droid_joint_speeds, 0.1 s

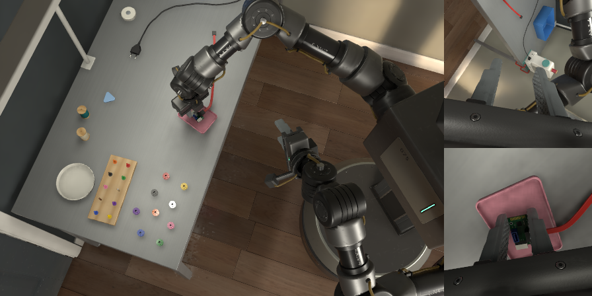R joints -53 136 19 85 -49 29 -160, 531 -527 25, 0 1 -100, -96 -26 0, 24. L joints 103 -7 -55 89 -68 6 10, 396 -239 349, -7 -82 -57, -6 -56 82, 40. Torso joints 591. Camera 691 89 1472, -12 -30 -95, -90 44 -2

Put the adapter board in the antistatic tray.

[-0.03, -0.01, 0.00, 0.02, 0.03, -0.03, 0.02, 1.00, 0.00, 0.00, 0.00, 0.00, 0.00, 0.00, 0.00, 0.64, 0.000]
